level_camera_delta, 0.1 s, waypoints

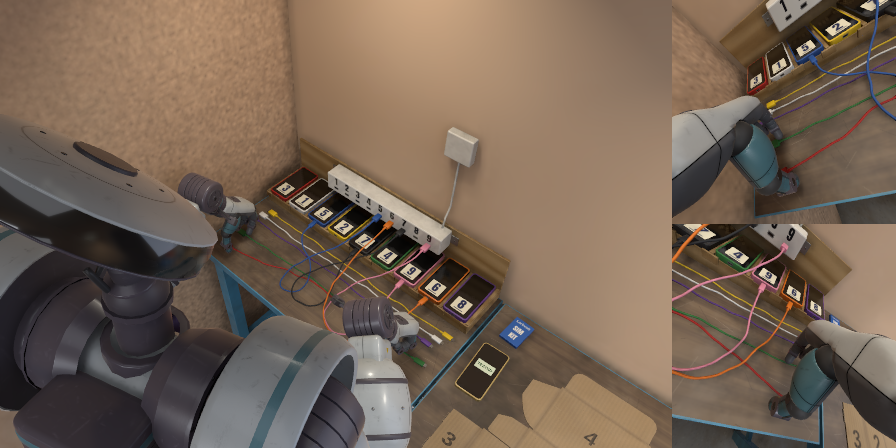R 116 1152 674, -7 99 -12, 79 13 59, 44, tips 22 13 152, 21 101 152, 9 54 93. L -283 1152 1044, -12 99 -9, -53 -14 -84, 45, tips 21 -13 152, 21 -101 151, 9 -54 93. Base. Camera 1177, -1 72 69, 100 1 0

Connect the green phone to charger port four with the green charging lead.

R505490500499500501488t502509484i503493485m500500500 L502490504503500497488t502491484i503508486m500500500 B500500500
